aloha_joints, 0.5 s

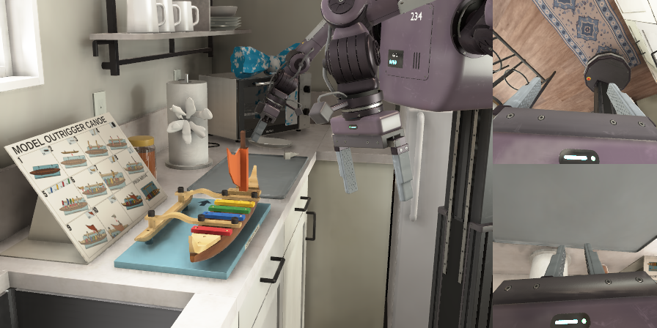R joints 45 123 -98 108 -11 6 99, 260 -625 119, 46 -14 -88, 31 95 1, 31. L joints 132 49 -142 104 -80 23 144, 426 348 233, -18 12 -98, 19 -97 -16, 110. Torso joints 891. Base. Camera 904 1062 487, -33 -91 -25, -94 34 0
[2.299, 0.864, -2.477, 1.823, -1.392, 0.399, 2.518, 1.00, 0.793, 2.150, -1.704, 1.892, -0.185, 0.099, 1.735, 0.28, 0.891, 0.000, 0.000, 0.000]

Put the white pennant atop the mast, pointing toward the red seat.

[2.299, 0.863, -2.477, 1.821, -1.392, 0.399, 2.517, 1.00, 0.601, 2.049, -1.687, 1.534, -0.361, 0.434, 1.534, 0.28, 0.891, 0.000, 0.000, 0.000]
